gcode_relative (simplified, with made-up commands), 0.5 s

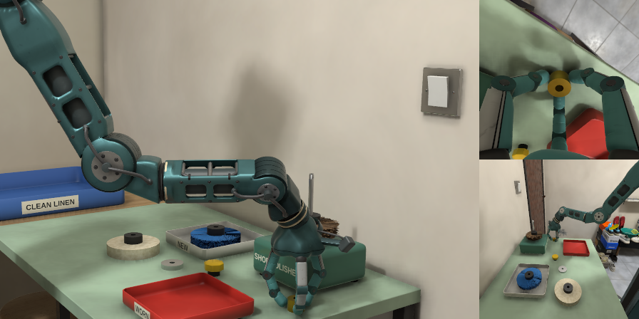R 560 -21 16, 0 0 -100, -88 -47 0, 32, tips 0 -25 152, 21 12 152, -21 12 152. Base. Camera 305 -1165 479, 13 98 -17, 99 -13 1

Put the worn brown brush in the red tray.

G91 G1 X0.5 Y0.0 Z11.7 A-0.3 B-2.0 C0.0 S46.2
M100 (thumb) 0.0 -3.6 0.0
M100 (index) 2.4 1.2 0.1
M100 (middle) -2.9 2.0 1.1
